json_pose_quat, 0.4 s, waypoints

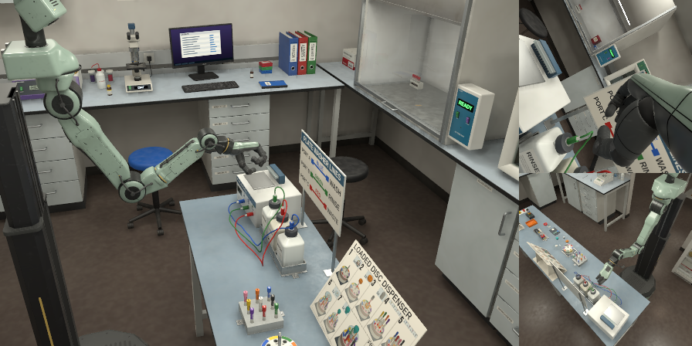R 766 -11 317, 45 -29 -84, 86 38 33, 9, tips 22 36 129, 23 76 130, 8 52 90, -13 49 80. Base. Camera 241 -1668 1208, 27 85 -46, 95 -30 1
{"arm": {"position": [0.766, -0.011, 0.317], "rotation": [0.279, 0.555, 0.783, 0.013], "gripper": 0.009, "thumb": [0.022, 0.036, 0.129], "index": [0.023, 0.076, 0.130], "middle": [0.008, 0.052, 0.090], "ring": [-0.013, 0.049, 0.080]}, "base": [0.000, 0.000, 0.000]}

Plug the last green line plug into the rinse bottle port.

{"arm": {"position": [0.752, -0.007, 0.322], "rotation": [0.187, 0.553, 0.808, 0.077], "index": [0.024, 0.076, 0.131], "ring": [-0.013, 0.048, 0.079]}}
